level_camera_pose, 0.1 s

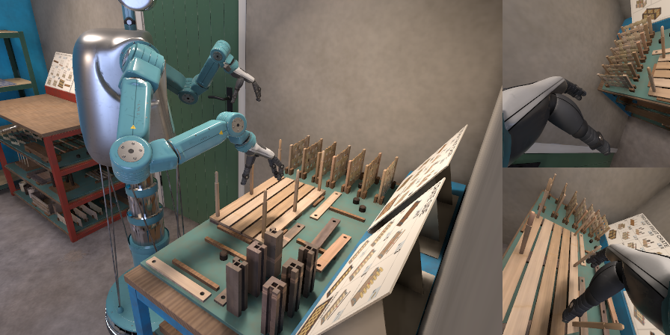R 39 471 922, 0 100 0, 92 0 39, 96, tips 15 -12 123, 21 106 124, 4 106 125. L -17 331 1388, 0 100 0, -93 0 -38, 96, tips 15 12 123, 21 -106 124, 4 -106 125. Base. Camera 655, 1 43 91, 100 -2 0
R510618480500600500592500539096t500500500i500500500m500500500 L496583597500600500407500462096t500500500i500500500m500500500 B500500500

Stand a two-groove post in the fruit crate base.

R510614477500600500593500537094t500506501i500494501m500493500
